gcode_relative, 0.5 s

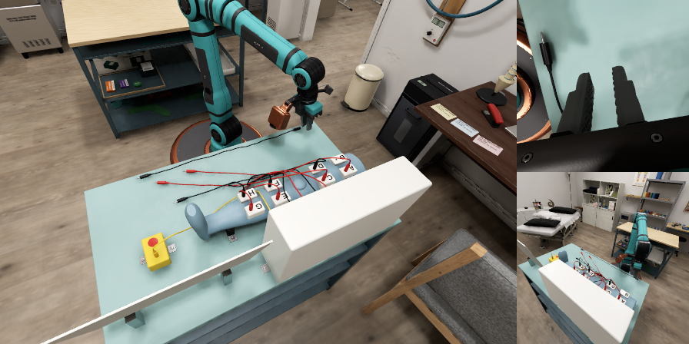R 494 55 942, 12 12 -98, 98 -17 10, 20. Base. Camera 899 -668 1651, -40 47 -79, 69 72 7

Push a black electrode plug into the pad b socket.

G91 G1 X-52.7 Y1.1 Z-29.5 A14.2 B2.1 C-5.4 S20.1
